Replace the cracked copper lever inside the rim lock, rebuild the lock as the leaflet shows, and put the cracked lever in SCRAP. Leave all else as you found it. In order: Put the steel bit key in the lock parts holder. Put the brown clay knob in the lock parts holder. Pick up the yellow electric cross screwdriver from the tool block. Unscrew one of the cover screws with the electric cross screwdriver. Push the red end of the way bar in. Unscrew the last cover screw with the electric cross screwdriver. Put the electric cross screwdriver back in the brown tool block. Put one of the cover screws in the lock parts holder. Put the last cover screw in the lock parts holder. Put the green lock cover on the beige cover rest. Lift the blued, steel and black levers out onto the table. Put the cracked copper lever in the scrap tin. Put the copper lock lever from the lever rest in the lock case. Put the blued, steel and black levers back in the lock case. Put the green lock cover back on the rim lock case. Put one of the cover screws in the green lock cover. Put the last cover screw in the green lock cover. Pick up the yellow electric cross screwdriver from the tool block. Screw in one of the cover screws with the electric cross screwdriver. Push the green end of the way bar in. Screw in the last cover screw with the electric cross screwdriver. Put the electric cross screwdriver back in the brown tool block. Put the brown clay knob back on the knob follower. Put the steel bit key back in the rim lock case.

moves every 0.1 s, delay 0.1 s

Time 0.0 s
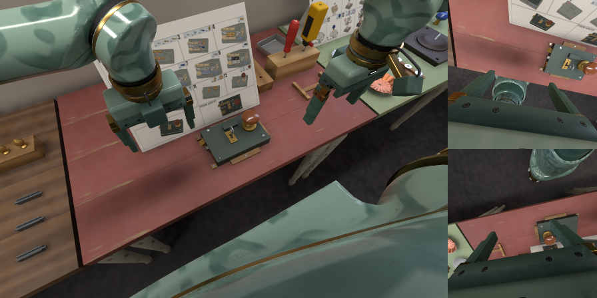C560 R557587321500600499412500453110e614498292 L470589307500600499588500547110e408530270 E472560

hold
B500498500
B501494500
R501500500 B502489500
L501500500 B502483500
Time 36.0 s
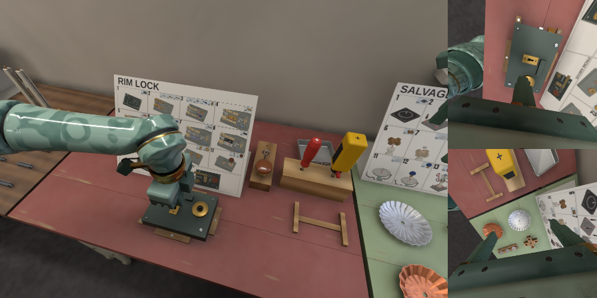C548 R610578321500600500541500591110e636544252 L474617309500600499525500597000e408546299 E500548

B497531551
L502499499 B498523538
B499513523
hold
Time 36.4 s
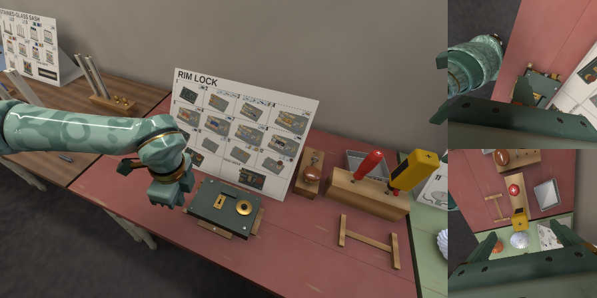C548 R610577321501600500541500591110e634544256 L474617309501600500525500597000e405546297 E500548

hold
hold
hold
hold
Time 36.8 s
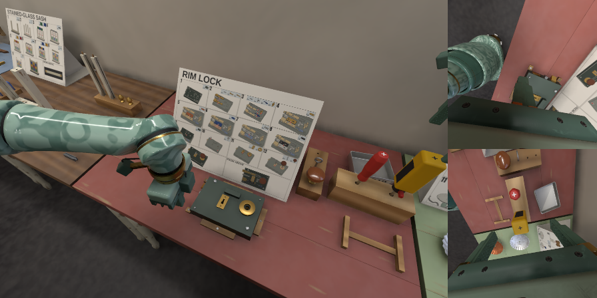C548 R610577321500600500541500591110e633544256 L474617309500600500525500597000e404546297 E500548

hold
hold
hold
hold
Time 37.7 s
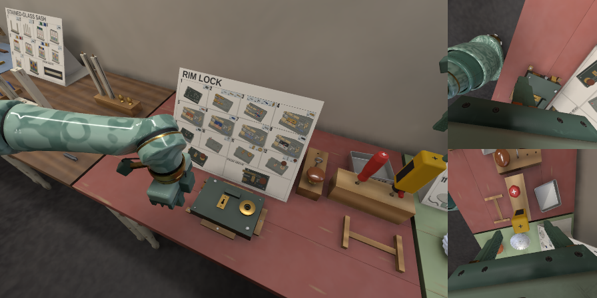C548 R612580319500600500543500590074e634545251 L474617309500600500525500597000e404546297 E500548

R506506494
R503503497
hold
hold
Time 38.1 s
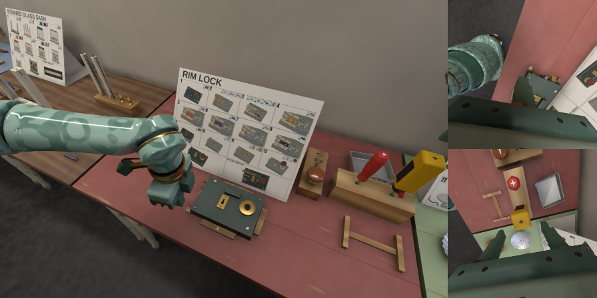C548 R614583317500600500544500590074e635545249 L474617309500600500525500597000e404546297 E500548

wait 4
R497504500
R495510502499499499500
R495519502
R496527502
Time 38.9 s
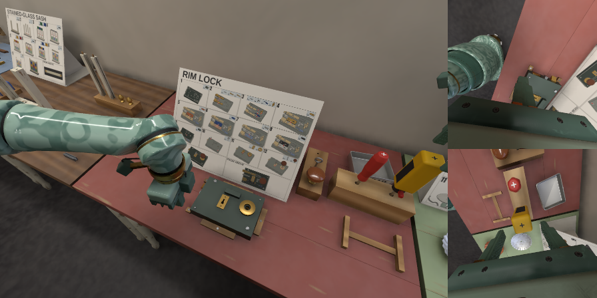C548 R613587318501600499543500590074e635546250 L474617309500600500525500597000e404546297 E500548

R498531501
R500533500
R501532499
R501528499
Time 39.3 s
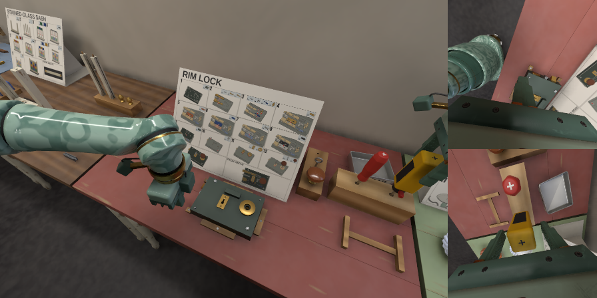C548 R612599318501600499543501590074e635549250 L474617309500600500525500597000e404546297 E500548

R500519500
R500510500
hold
hold
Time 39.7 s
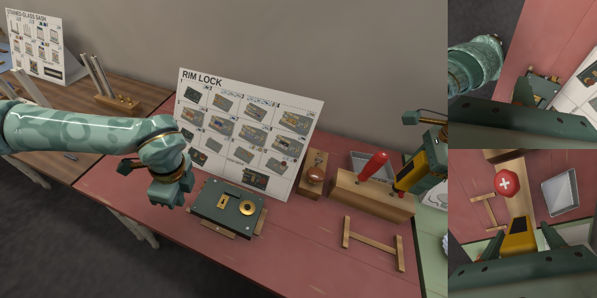C548 R612607318501600499543500590074e634552249 L474617309500600500525500597000e404546297 E500548

hold
R500500500500499500460
R500500500500499500460
R500500500500500500460
R499499499500500500490
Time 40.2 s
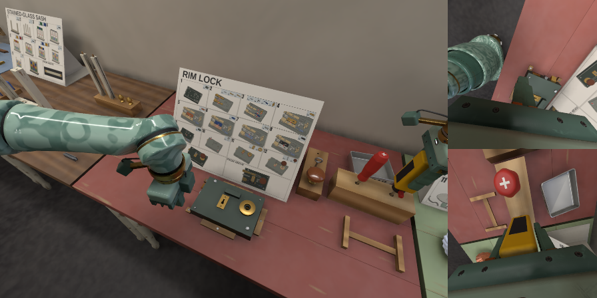C548 R612607318501600499543500590042e634552249 L474617309500600500525500597000e404546297 E500548

R499499499500500500490
R500499499500500500490
hold
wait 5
R499498499
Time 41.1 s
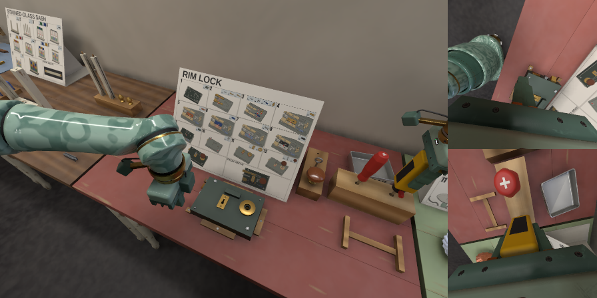C548 R612607318501600499543500590042e634552249 L474617309500600500525500597000e404546297 E500548

hold
hold
R499493499
R499487499
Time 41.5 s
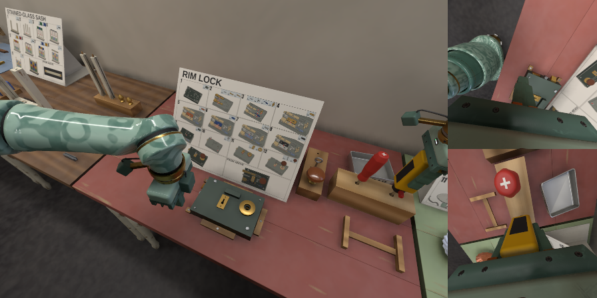C548 R612606317501600499543500590042e634552249 L474617309500600500525500597000e404546297 E500548

R499477499
R499468499
R499463499
R498463499
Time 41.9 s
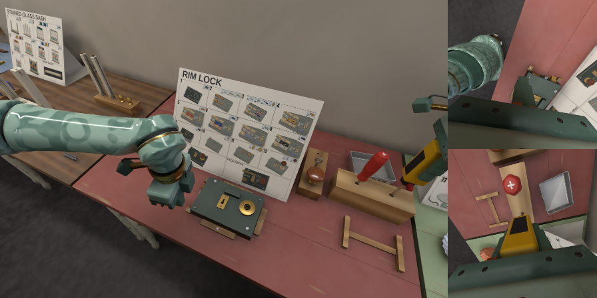C548 R612594317502600499543500590042e635548250 L474617309500600500525500597000e404546297 E500548

R494466497
R488470494500499500500
R475477490500497500500
R463485486500495500500
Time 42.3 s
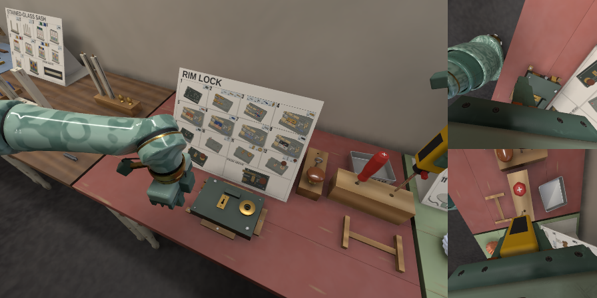C548 R606582315501600500541500591042e634545251 L474617309500600500525500597000e404546297 E500548

R454492483500494500500
R450496480500494500500 L500499499500500499500
R448499479499494501500 L504498499499499495500
R447500480499493501500 L509496498497498488500
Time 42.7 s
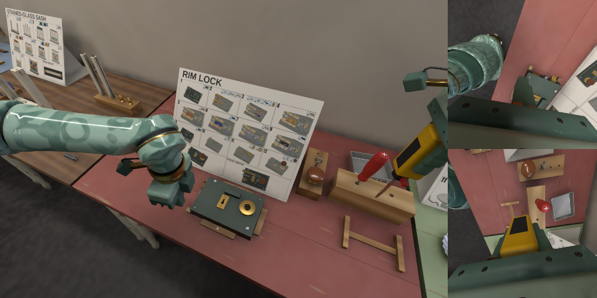C548 R586580308501600500533499594042e632547257 L474617309503600499525500597000e403547296 E500548

R447501482499493501500e487503527 L516493497495496478500
R447502484500493500500e484501531 L522489496494495470500
R446502489500494500500e478500537 L526486496494494465500
R445503496500494501500e470502542 L528485496493493461500
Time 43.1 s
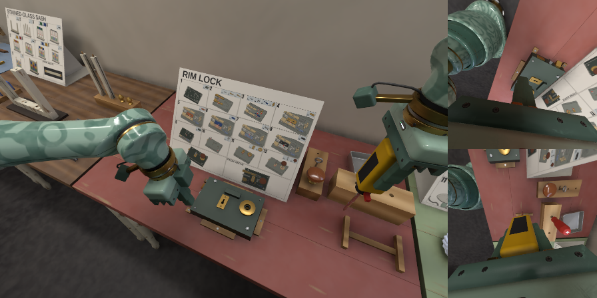C548 R564581301502600500524500597042e625548270 L483613307541591492518500598000e392556288 E500548

R446505506500493501500e465501543 L527485497494493460500
R447506512500493501500e461500541 L526485498496493460500
R448506517500494501500 L525484498497493460500
R448507520500494501500 L524484499497493461500
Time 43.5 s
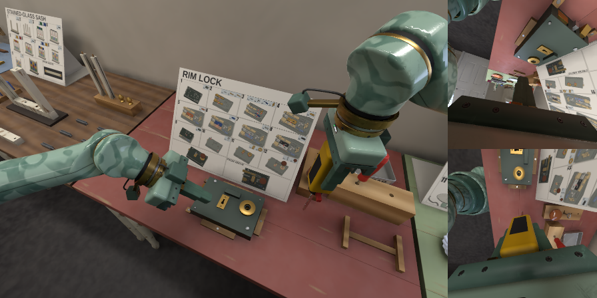C548 R544583305501600500515500599042e613548284 L493607306580559492510500599000e386568277 E500548

R448509521500494501500 L525487499498493465500
R449510520501494501500 L526490500500494470500
R451510520501494501500 L526493500500496480500
R455510518501494501500 L526496499500498490500
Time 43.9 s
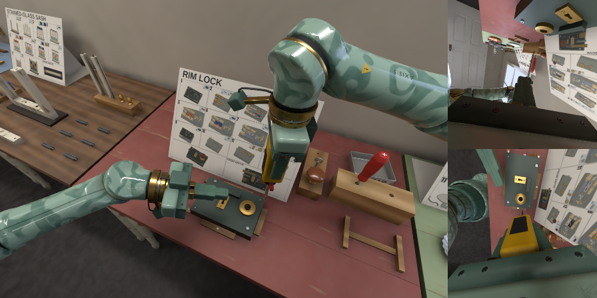C548 R521588314501600499505500600042e589549299 L505602306599514499501500600000e392590265 E500548

R465508514501495501500 L522497499500499496500
R477505509 L515499498
R488501504 L508499499
hold
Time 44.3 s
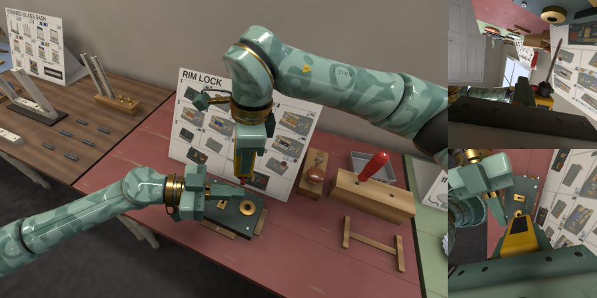C548 R510591318500600500501500600042e580549302 L512601306599511499500500600000e396593266 E500548

hold
hold
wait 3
L500499502
L500498506
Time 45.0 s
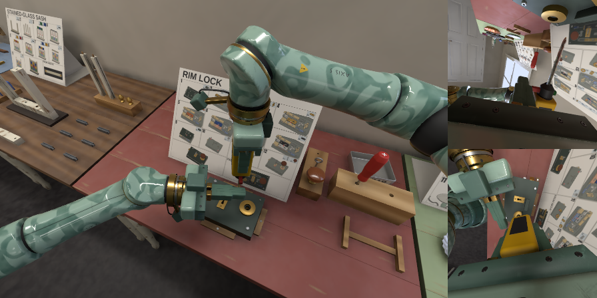C548 R510591319500600500501500600042e579549302 L512601307599511500500500600000e397593267 E500548

L500497508
L500498508
L500499507
R500499499 L500499505
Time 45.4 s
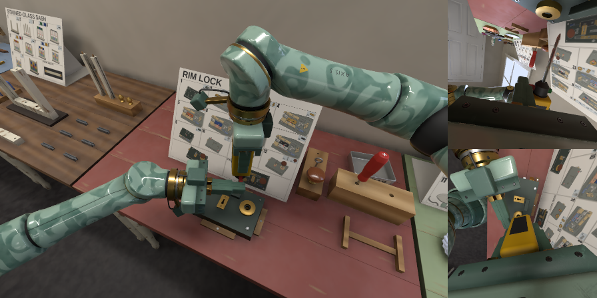C548 R510591319500600501501499600042e579549302 L512601310599511499501500600000e398593268 E500548

L500499501
L500499495
L500500492
L500500492
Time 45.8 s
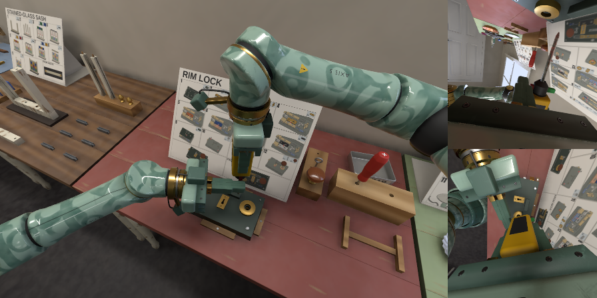C548 R510591319500600500501500600042e579549302 L512601309599511500500500600000e398592268 E500548

L500500494
hold
hold
hold
R496498504 L495499500
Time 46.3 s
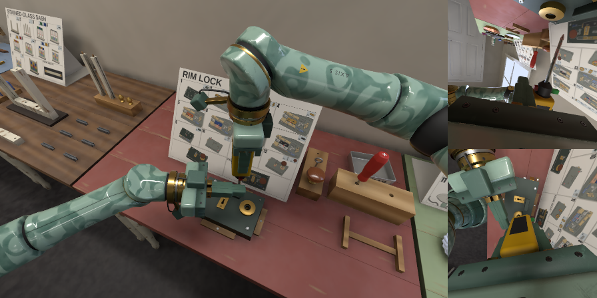C548 R510591319500600500501500600042e579549302 L512601308599511500500500600000e397593267 E500548

R491498510 L488499499
R483499519 L479499499
R477501525 L471500499
R474504528 L464501499500499504500
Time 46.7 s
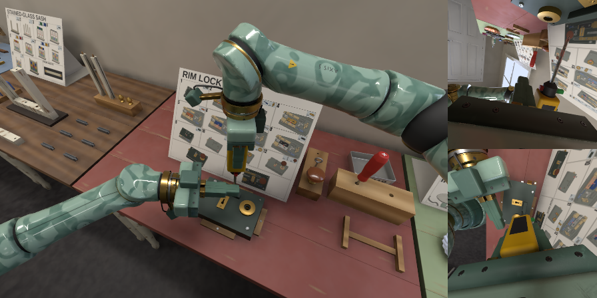C548 R505591325500600500501500600042e571548304 L506601308599511500500500600000e392591263 E500548

R475506527 L459502498500498509528
R481505521 L454504496500497517500
R487503514 L449506495499497525500
R494501507 L446508494499496529500
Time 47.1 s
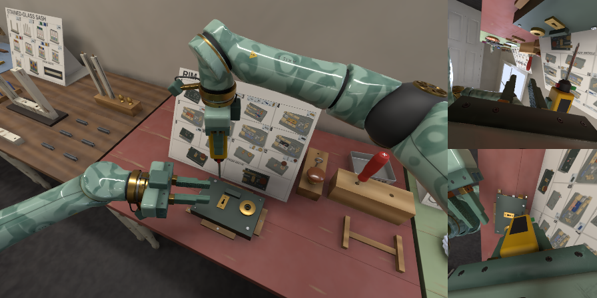C548 R496594335501600500501500600042e561547305 L487602307596529503497500600028e377575258 E500548

L444510494498495531500
L443512493497495531500
L442513494496495531500
L442515494496495531500
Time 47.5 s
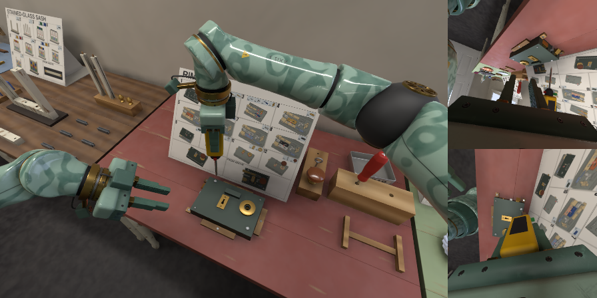C548 R495595336500600500501500600042e560547305 L466606305577563508490500600028e369561254 E500548

R500498499 L441517494496495531500
L441518493495495531500
L441518492494495531500
L444518492494495530500
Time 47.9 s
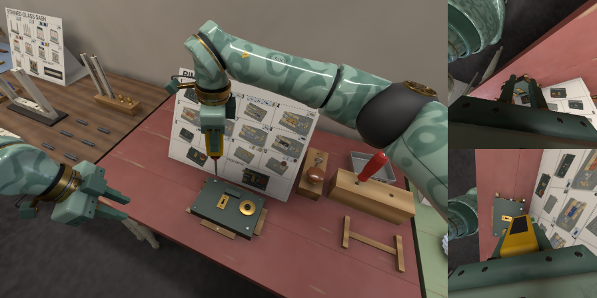C548 R495595336500600500501500600042e560547305 L441613302542590508483500599028e365552249 E500548

L449517493494495527500
L461513494495497521500
L475509496497498514500
L488504498498499507500
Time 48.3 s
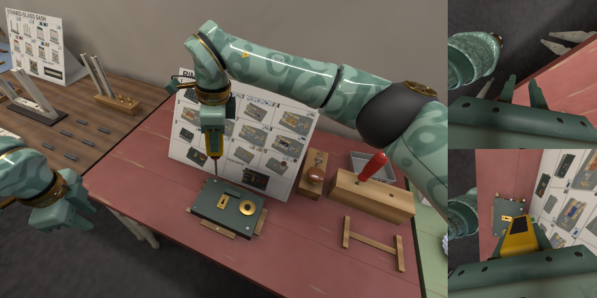C548 R495595336500600500501500600042e560547305 L419621299504600501476500597028e365551249 E500548

L496501499499500503500
hold
hold
R500500499
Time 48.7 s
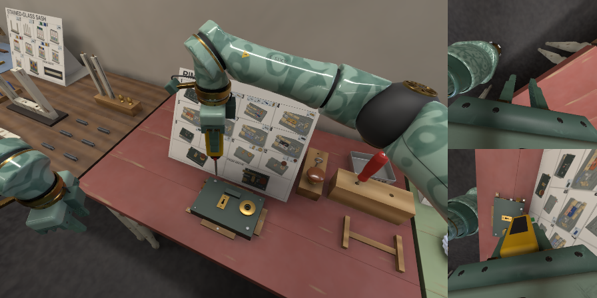C548 R495595336500600500501500600042e560547305 L417622299500600500476500597028e365552250 E500548

R499505497
R497512496
R498514497
R499513498
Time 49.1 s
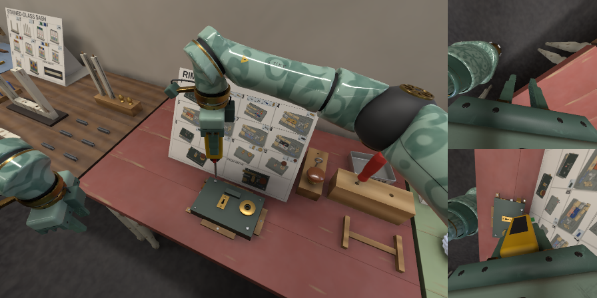C548 R494597335500600500501500600042e560549305 L417622299500600500476500597028e365552250 E500548

R500509499
R501506499
R501507500
R501506500
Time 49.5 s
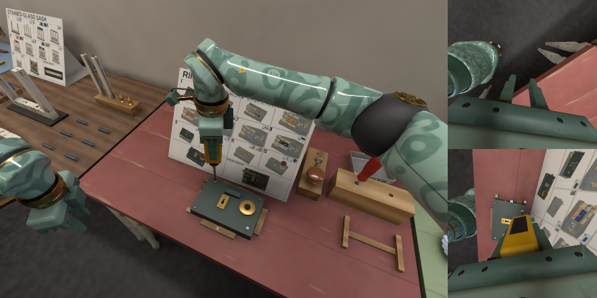C548 R494601335500600501501499600042e560551305 L417622299500600500476500597028e365552251 E500548

hold
R501505500
hold
hold
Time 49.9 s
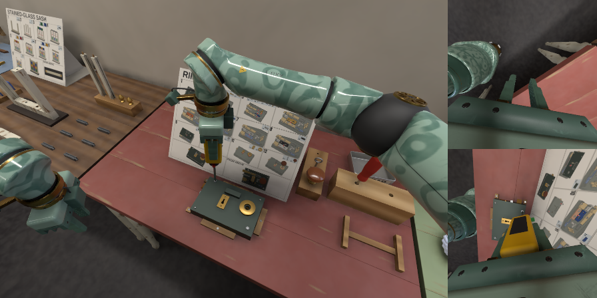C548 R494601335500600501501499600042e560551305 L417622299500600500476500597028e365552250 E500548

hold
R500505500
hold
R501505499
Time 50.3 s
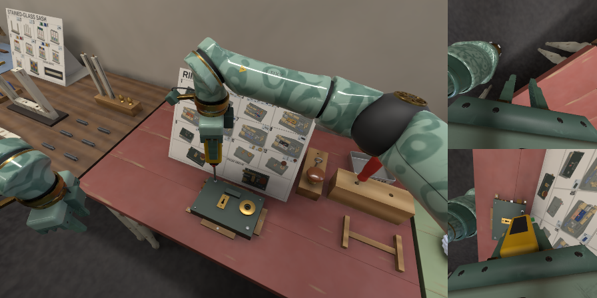C548 R493600335500600500501500600042e559551305 L417622299500600500476500597028e365552250 E500548

hold
R501505500
hold
hold
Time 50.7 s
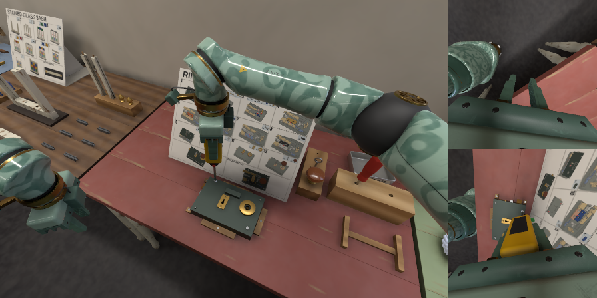C548 R494600335500600501501499600042e559551305 L417621299500600500476500597028e365552250 E500548

hold
hold
R501505500
hold
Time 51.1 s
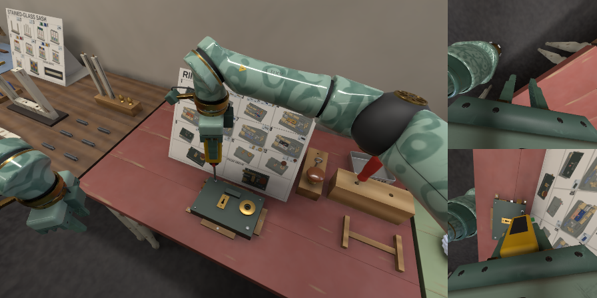C548 R494600335500600501501499600042e559551305 L417621299500600500476500597028e365552250 E500548

hold
R501505499
hold
hold
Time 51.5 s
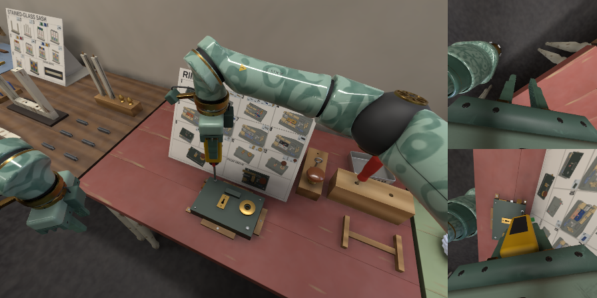C548 R494600335500600501501499600042e560551305 L417621299500600500476500597028e365552250 E500548

R501505500
hold
hold
hold
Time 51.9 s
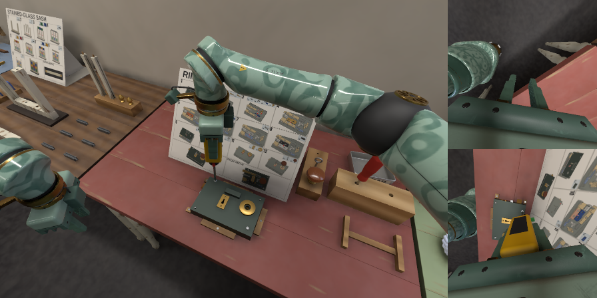C548 R494600335500600501501499600042e560551305 L417621299500600500476500597028e365552250 E500548

hold
hold
R501501499
R501496499
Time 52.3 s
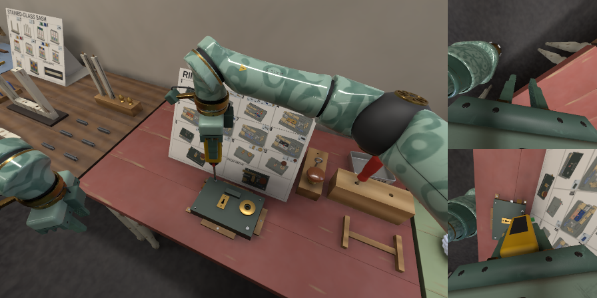C548 R494600335500600501501499600042e560550305 L417621299500600500476500597028e365552250 E500548

R501492500
R500488499
R500491499
hold
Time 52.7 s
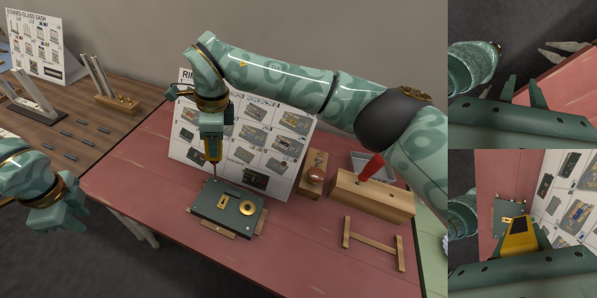C548 R494597335500600500501500600042e560548305 L417621299500600500476500597028e365552250 E500548

hold
hold
hold
hold
R504497493
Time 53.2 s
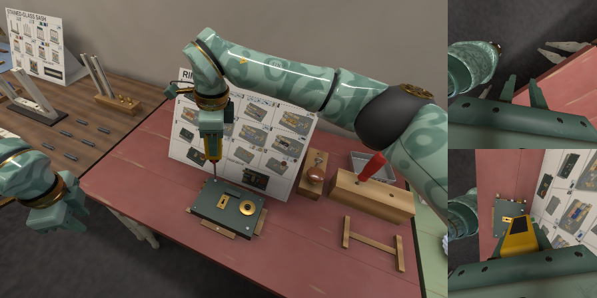C548 R494597335500600500501500600042e560548305 L417621299500600500476500597028e365552250 E500548

R509495485
R517492473
R523492462
R528494454e535507495
